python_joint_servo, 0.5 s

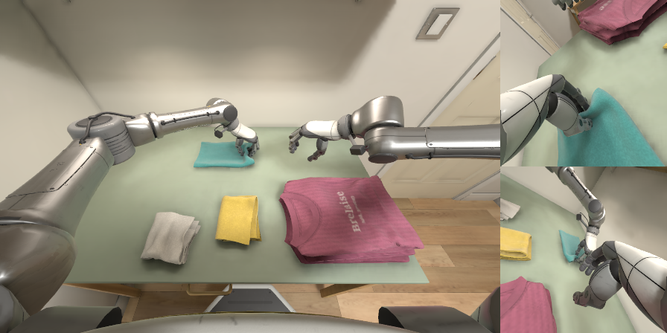R joints 74 82 -85 135 60 -27 31, 547 -175 918, 10 14 -98, 56 81 18, 45, tips 14 20 134, 24 82 135, 6 82 135, -11 83 132. L joints 72 34 -73 80 99 -54 -37, 686 15 779, 1 5 -100, -2 100 5, 17, tips 16 -33 134, 25 -64 136, 6 -68 136, -11 -63 132. Torso joints 632. Base. Head 0 49. Camera 133 -2 1328, 66 0 -75, 0 -100 0
right.servo_j([1.288, 1.428, -1.492, 2.360, 1.046, -0.479, 0.544])
right.gripper.move(0.045)
right.move_thumb(0.014, 0.020, 0.134)
right.move_index(0.024, 0.082, 0.135)
right.move_middle(0.006, 0.082, 0.135)
right.move_ring(-0.011, 0.083, 0.132)
left.servo_j([1.254, 0.597, -1.268, 1.403, 1.726, -0.948, -0.649])
left.gripper.move(0.017)
left.move_thumb(0.016, -0.033, 0.134)
left.move_index(0.025, -0.064, 0.136)
left.move_middle(0.006, -0.068, 0.136)
left.move_ring(-0.011, -0.063, 0.132)
torso.move(0.632)
base.move(0.000, 0.000, 0.000)
head.move(0.000, 0.851)

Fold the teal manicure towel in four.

right.servo_j([1.287, 1.426, -1.492, 2.359, 1.045, -0.479, 0.544])
right.move_thumb(0.013, 0.020, 0.134)
right.move_index(0.025, 0.082, 0.135)
left.servo_j([1.256, 0.611, -1.282, 1.405, 1.746, -0.939, -0.663])
left.gripper.move(0.000)
left.move_thumb(0.017, -0.041, 0.134)
left.move_index(0.025, -0.053, 0.135)
left.move_middle(0.006, -0.058, 0.135)
left.move_ring(-0.011, -0.052, 0.131)
head.move(-0.003, 0.851)
